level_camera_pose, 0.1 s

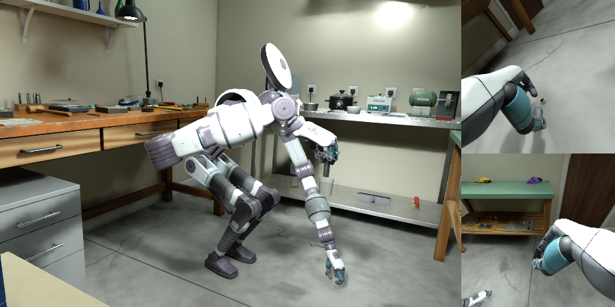R 356 250 1115, 35 85 39, 74 0 -67, 3, tips 22 44 152, 23 79 154, 9 56 79. L 612 1040 1558, 1 100 -4, -40 4 91, 16, tips 24 -32 133, 26 -84 135, 9 -54 92. Base. Camera 1069, 1 21 98, 100 -4 0
R589562529535585539574500433003t500500500i500500500m500500500 L653760640501600496460504591016t500500500i500500500m500500500 B500500500

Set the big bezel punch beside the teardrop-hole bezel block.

R589562529535585539574500433000t505526489i504475491m500499501 L653761639501600496460504591017t500501500i500501500
